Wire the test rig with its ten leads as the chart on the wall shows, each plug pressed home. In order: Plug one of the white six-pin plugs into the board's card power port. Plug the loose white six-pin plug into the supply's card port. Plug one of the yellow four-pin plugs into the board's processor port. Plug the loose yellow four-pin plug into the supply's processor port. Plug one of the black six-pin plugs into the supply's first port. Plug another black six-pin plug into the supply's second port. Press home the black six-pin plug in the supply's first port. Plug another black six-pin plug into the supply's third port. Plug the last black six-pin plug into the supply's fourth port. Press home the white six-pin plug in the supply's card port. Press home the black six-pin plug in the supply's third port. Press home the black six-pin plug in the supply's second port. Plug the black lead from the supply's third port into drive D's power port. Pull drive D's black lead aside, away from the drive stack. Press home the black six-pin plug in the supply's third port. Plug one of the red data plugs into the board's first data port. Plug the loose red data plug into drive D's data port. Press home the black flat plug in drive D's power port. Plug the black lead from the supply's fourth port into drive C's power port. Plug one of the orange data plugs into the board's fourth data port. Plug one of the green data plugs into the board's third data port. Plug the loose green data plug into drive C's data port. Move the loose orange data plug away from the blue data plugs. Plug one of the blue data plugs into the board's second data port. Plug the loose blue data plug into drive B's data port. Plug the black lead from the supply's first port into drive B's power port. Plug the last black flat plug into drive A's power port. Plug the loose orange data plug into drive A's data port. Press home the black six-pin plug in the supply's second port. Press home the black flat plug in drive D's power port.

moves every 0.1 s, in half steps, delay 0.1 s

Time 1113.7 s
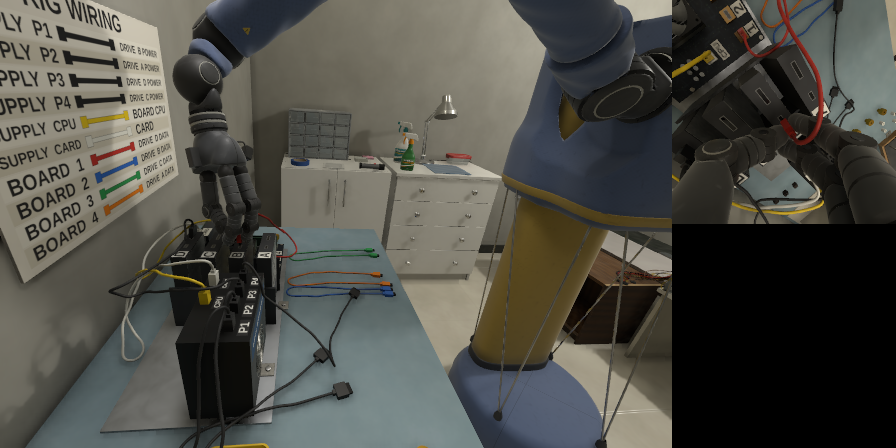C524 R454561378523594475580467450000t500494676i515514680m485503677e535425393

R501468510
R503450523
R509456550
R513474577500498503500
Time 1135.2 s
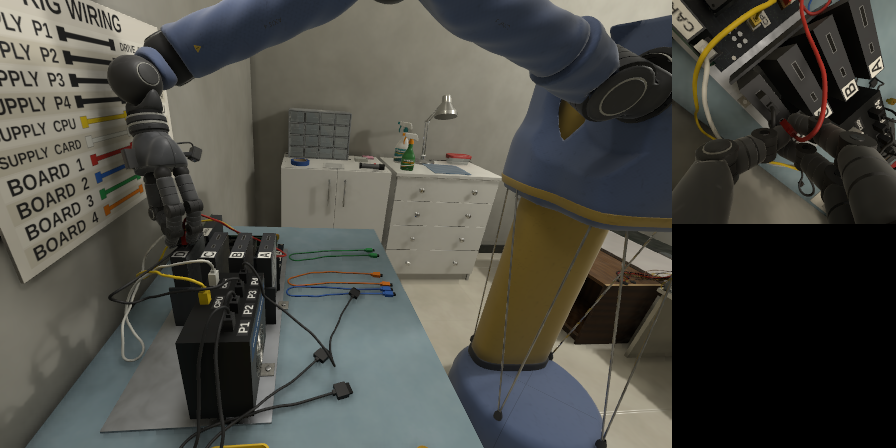C524 R430563375525593475578465448000t500495674i515513679m485502676e519446416

R504506501
hold
R504508501
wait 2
R504502501
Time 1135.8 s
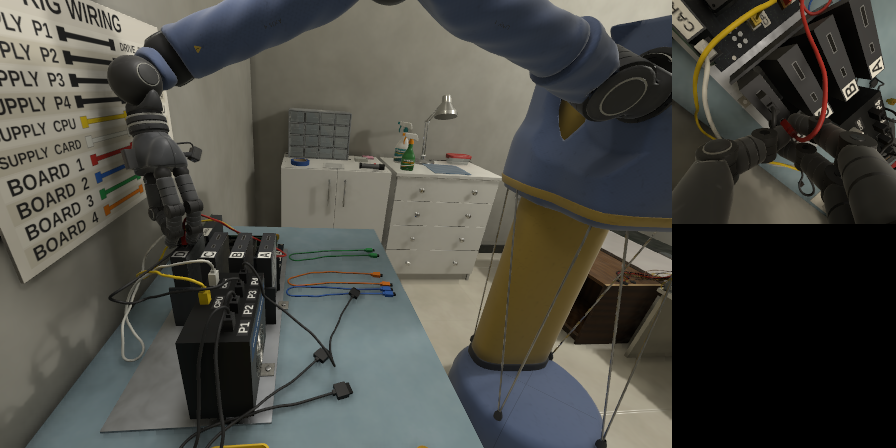C524 R430563375525593475578465448000t500496674i515513679m485502676e519447416

R504496501
R504490501
R506480503
R510462502
R516448504t500521488i500475489m500485492
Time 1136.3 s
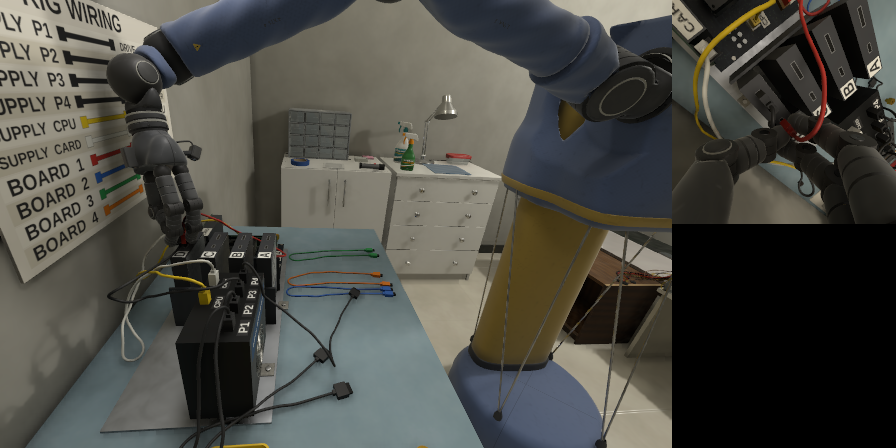C524 R430562375525593475578465448000t500495675i515513679m485502676e519445416

R524446519t500516492i500480492m500489495e503484506
R528452540501498501500t500511495i500484494m500494497
R530472568t500512494i500483493m500493496
R534488590t500516492i500480492m500490495
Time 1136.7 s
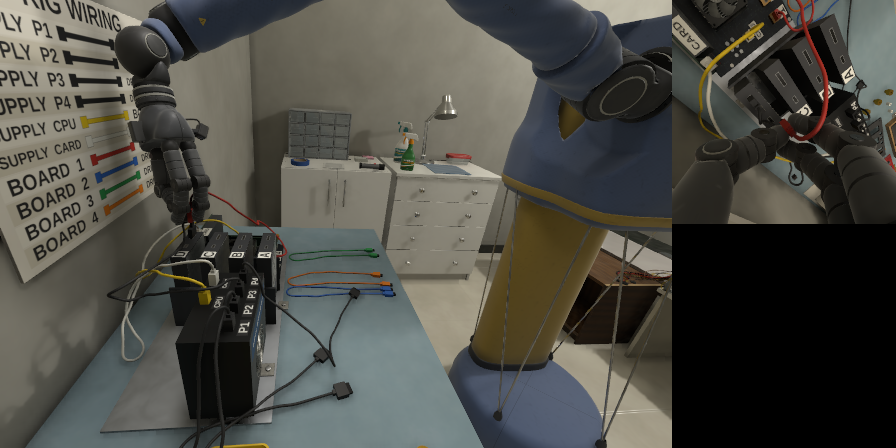C524 R434552379524594475578466448000t500494675i515513680m485502676e523435413

R536498602501498501500t500515492i500481492m500490495
R537500601t500516492
R541512594501500501500t500519490i500478490m500488494
R547530588501500501500t500521488i500476489m500485493
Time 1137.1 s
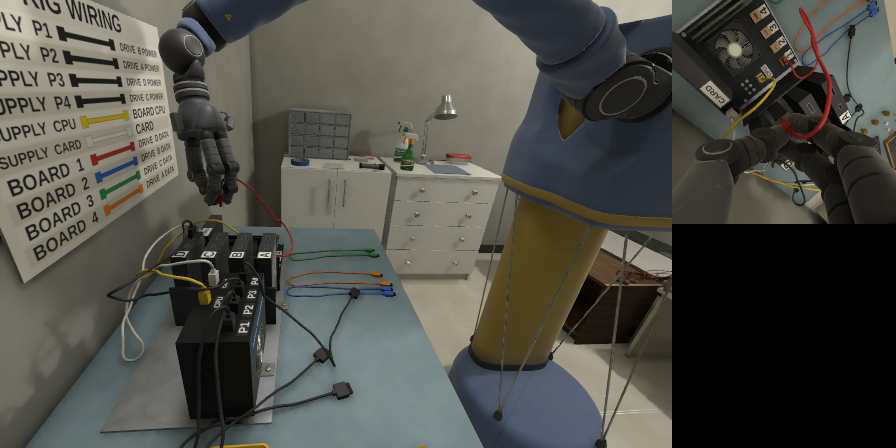C524 R441551399523594475579468448000t500494675i515513680m485502676e527427411

R550550574m500486493
R552566559
R550576546
R545576537t500515492i500481492m500490495
